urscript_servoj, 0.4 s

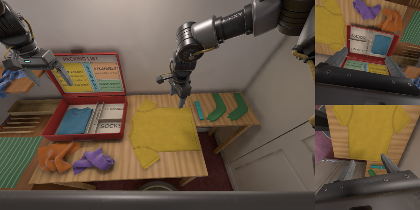R joints 116 7 -126 100 -53 20 -111, 516 -90 307, 0 0 -100, 93 38 0, 76. L joints -41 135 43 105 -73 29 141, 490 401 436, 0 0 -100, 0 100 0, 110. Torso joints 822. Base. Head 0 52. Camera 126 0 761, 62 0 -79, 0 -100 0
servoj([2.0247, 0.1213, -2.2026, 1.7507, -0.9302, 0.3485, -1.9292]) # right
rq_move(78) # right
servoj([-0.7133, 2.3636, 0.7443, 1.8371, -1.2683, 0.5096, 2.4606]) # left
rq_move(0) # left
set_torso([0.822])
set_base([0.000, 0.000, 0.0000])
set_head([0.0021, 0.9063])

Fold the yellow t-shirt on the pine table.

servoj([1.9795, 0.1666, -2.1955, 1.7089, -0.9721, 0.3293, -1.7319]) # right
rq_move(92) # right
servoj([-0.7147, 2.3641, 0.7445, 1.8379, -1.2675, 0.5086, 2.4621]) # left
